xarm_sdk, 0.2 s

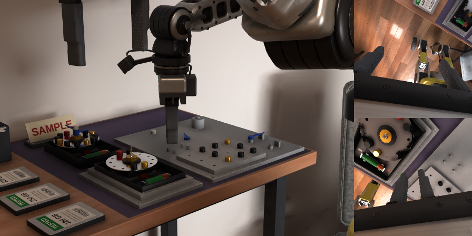R 415 -25 925, 0 0 -100, 61 -79 0, 22. L 298 271 1142, 0 0 -100, 0 -100 0, 110. Base. Camera -190 824 1266, 55 -79 -28, -82 -57 -1
right.set_servo_cartesian([414.6, -24.9, 924.8, 180.0, -0.1, 37.8])
right.set_gripper_position(169)
left.set_servo_cartesian([298.3, 271.3, 1141.9, 179.9, 0.1, -0.1])
left.set_gripper_position(850)
base.move(0.0, 0.0, 0.0)

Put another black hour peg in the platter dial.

right.set_servo_cartesian([406.3, -76.3, 919.8, 180.0, -0.1, 33.8])
left.set_servo_cartesian([298.4, 271.2, 1142.0, 179.9, 0.0, -0.1])
base.move(-0.1, 0.1, 0.0)
